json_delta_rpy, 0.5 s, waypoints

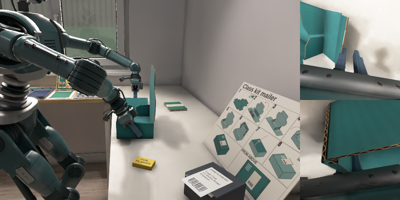R 473 -127 28, 55 -2 -83, 10 99 4, 9. L 496 252 55, -5 -47 -88, 9 88 -47, 18. Base. Camera 369 -996 441, 16 94 -29, 99 -16 2

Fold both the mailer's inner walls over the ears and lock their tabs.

{"right": {"position": {"x": 0.6, "y": 6.2, "z": -1.2}, "rotation": {"roll": -3.4, "pitch": -0.3, "yaw": 0.6}, "grip": 0.04}, "left": {"position": {"x": -7.2, "y": -61.2, "z": 32.4}, "rotation": {"roll": -0.2, "pitch": -0.1, "yaw": 0.1}, "grip": 0.54}}
